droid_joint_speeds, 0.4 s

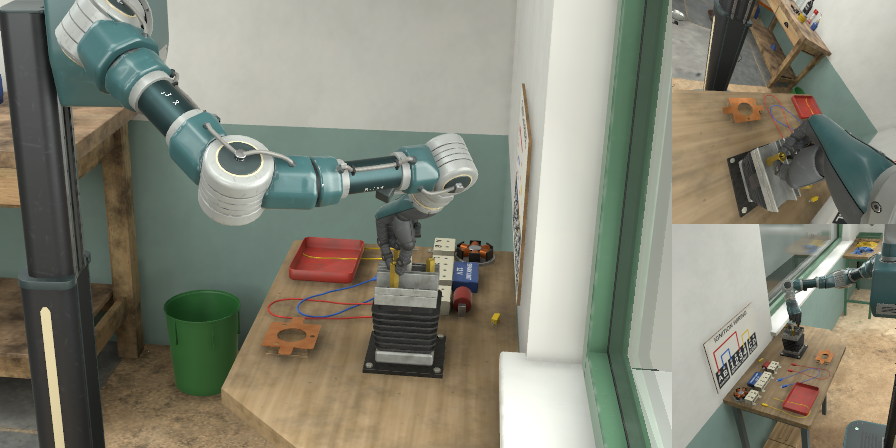R joints 51 37 -52 71 94 -97 -99, 516 -168 183, 0 1 -100, -58 81 1, 1, tips 16 35 123, 16 59 125, 6 44 72, -9 40 63, -21 39 57. Torso joints 876. Base. Camera 474 -1678 829, -3 93 -36, 100 4 0

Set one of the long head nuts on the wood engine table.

[0.12, -0.11, -0.10, -0.12, -0.06, -0.27, -0.40, 1.00, -0.003, 0.003, -0.001, 0.003, -0.002, 0.000, 0.000, 0.001, -0.011, -0.001, 0.000, -0.011, 0.001, 0.002, -0.006, 0.000, 0.000, 0.000, 0.000]
